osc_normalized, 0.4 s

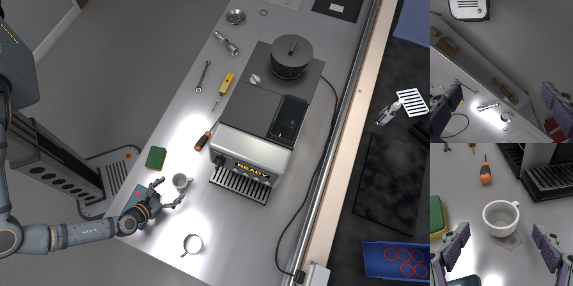R 397 -397 64, 75 43 -50, 50 -87 0, 89. L 401 336 499, 0 0 -100, 0 100 0, 106. Camera 470 -721 1113, 12 38 -92, 93 -36 -2

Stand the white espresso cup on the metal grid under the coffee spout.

[0.110, 0.064, -0.091, 0.000, 0.000, 0.000, -0.64, 0.001, 0.003, -0.001, 0.000, 0.000, 0.000, -1.00]
